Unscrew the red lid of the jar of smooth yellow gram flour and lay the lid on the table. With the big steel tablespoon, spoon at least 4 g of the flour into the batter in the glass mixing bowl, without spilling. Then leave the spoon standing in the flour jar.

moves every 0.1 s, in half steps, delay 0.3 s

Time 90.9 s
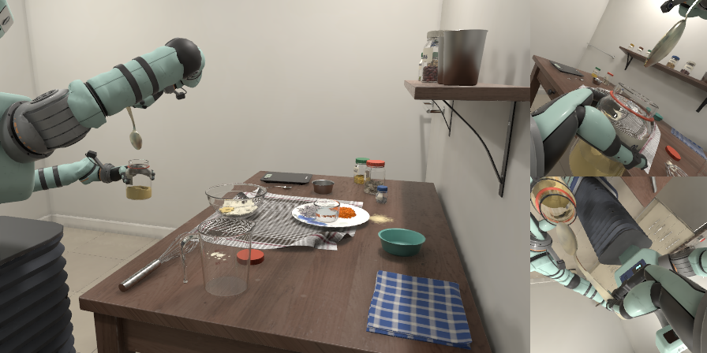C514 R402520566403512521489552415000t514534604i518541605m503540603e456491504 L407580573571518432430510429073t513509603i516421605m503426607e295580552

R498532495495516502500
R497538496497512501500
R498544499500506500500
R498548499503502499500
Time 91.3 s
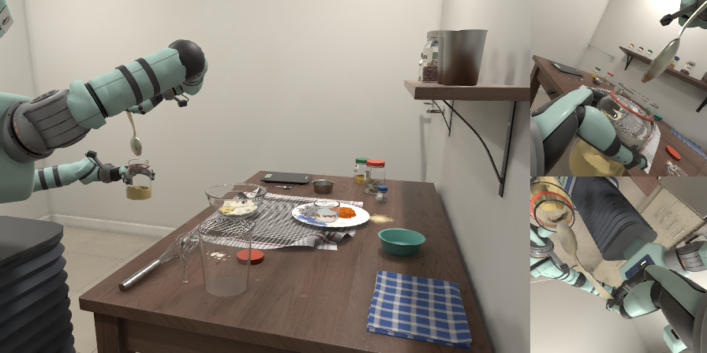C514 R403525566406512531478548415000t514534604i518541605m503540603e459492501 L407580573571518432430510429073t513509603i516421605m503426607e295580552

R496550498505502498500
R496550496509500496500
R496546491510500494500
R495544488509500496500t504536477m502489493e503512504
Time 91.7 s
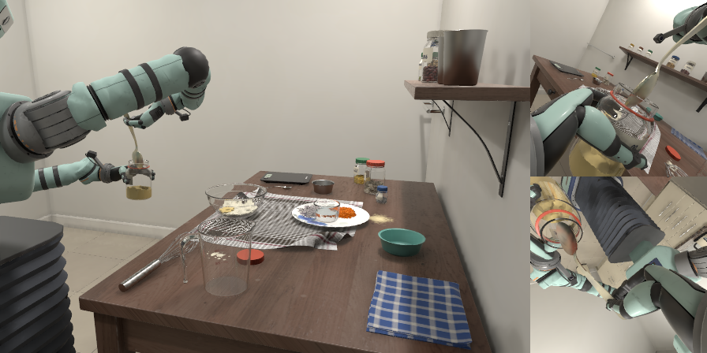C514 R403536566407511535474548416000t514534604i518541605m503540603e461496501 L407580573571518432430510429073t512509603i516420605m503426607e295580552

R495540488511500496500e500506504
R494536490510500494500e503512504 Lt501457501
R494530490507500495500e504514502
R496526491506500496500e501508503
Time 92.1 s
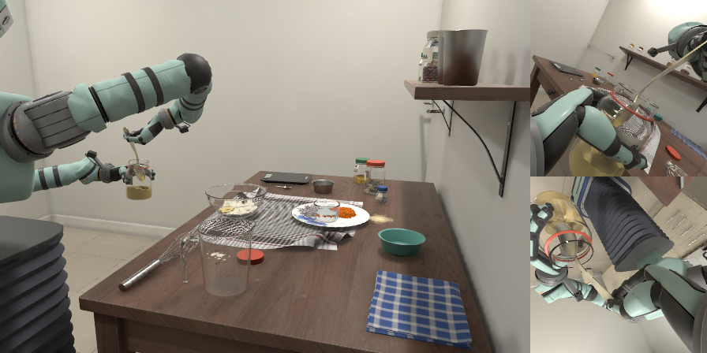C514 R402547565407511536476555420000t514534604i518541605m503540603e462499501 L408580573571518432430510429073t512509603i516420605m503426607e295580552

R496520494505500498500
R496516496505500498500
R496514496
R496508496
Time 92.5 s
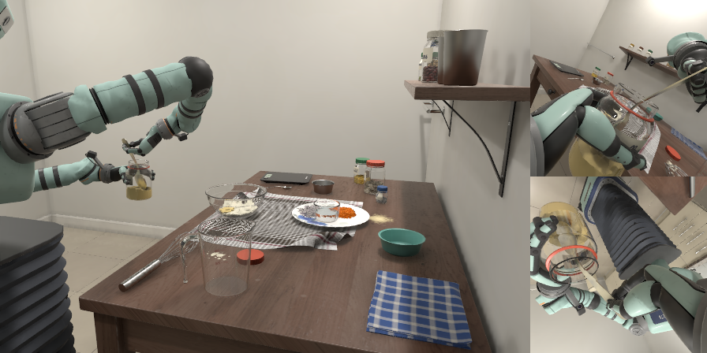C514 R402554564408512536478560423000t513534604i518541605m503540604e463501500 L408580573571518432430510429073t511509603i517420605m503426607e295580552

R497502496
hold
hold
hold
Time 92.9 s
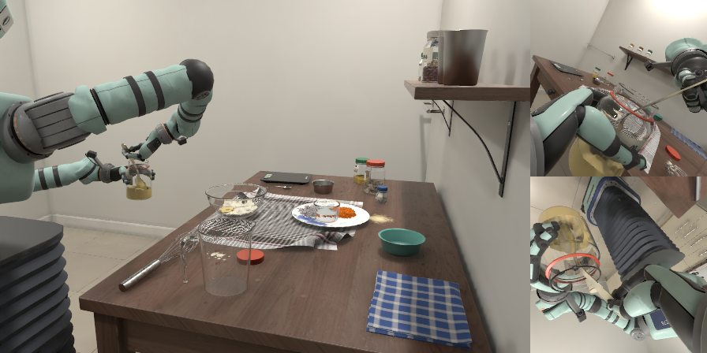C514 R401558563408512536478562425000t513534604i518541605m503540604e464503501 L407580573571518432430510429073t511509603i517420605m503426607e295580552

hold
hold
R498494499
hold
